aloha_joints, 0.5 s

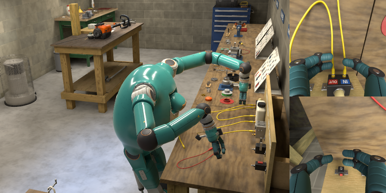R joints 37 78 -17 129 64 -91 -39, 437 -346 105, 41 -10 -90, 2 99 -10, 21, tips 0 -20 129, 12 18 130, -12 18 130. L joints 85 72 -69 93 91 -90 -48, 503 322 100, 1 7 -100, -2 100 7, 21, tips 0 19 129, 12 -19 130, -12 -19 131. Torso joints 471. Base. Camera 520 -1679 954, -30 88 -38, 95 31 -3
[1.480, 1.251, -1.199, 1.629, 1.583, -1.574, -0.846, 0.17, 0.000, 0.019, 0.129, 0.012, -0.019, 0.130, -0.012, -0.019, 0.131, 0.650, 1.355, -0.302, 2.245, 1.109, -1.596, -0.682, 0.16, 0.000, -0.020, 0.129, 0.012, 0.018, 0.130, -0.012, 0.018, 0.130, 0.471, 0.000, 0.000, 0.000]

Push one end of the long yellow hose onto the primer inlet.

[1.584, 1.020, -1.293, 1.380, 1.454, -1.671, -0.863, 0.17, 0.000, 0.019, 0.129, 0.012, -0.019, 0.131, -0.012, -0.019, 0.131, 0.650, 1.357, -0.298, 2.246, 1.112, -1.595, -0.683, 0.17, 0.000, -0.020, 0.129, 0.012, 0.018, 0.130, -0.012, 0.018, 0.130, 0.471, 0.000, 0.000, 0.000]
